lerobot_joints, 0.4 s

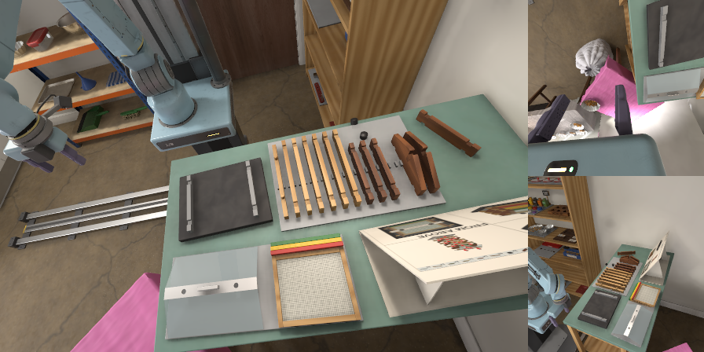R joints -11 9 -23 105 -18 79 -36, 466 -67 277, 0 0 -100, 0 100 0, 72. Torso joints 497. Base. Camera 822 390 650, -51 -11 -86, 12 98 -19
{"j1.pos": -10.8, "j2.pos": 9.2, "j3.pos": -22.8, "j4.pos": 105.0, "j5.pos": -18.4, "j6.pos": 78.6, "j7.pos": -35.5, "grip.pos": 100, "t1.pos": 497.2, "forward.pos": 0.0, "left.pos": 0.0, "turn_left.pos": 0.0}

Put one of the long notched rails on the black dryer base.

{"j1.pos": -10.9, "j2.pos": 9.2, "j3.pos": -22.8, "j4.pos": 105.1, "j5.pos": -18.4, "j6.pos": 78.5, "j7.pos": -35.3, "grip.pos": 100, "t1.pos": 497.2, "forward.pos": 0.1, "left.pos": 76.5, "turn_left.pos": -0.1}
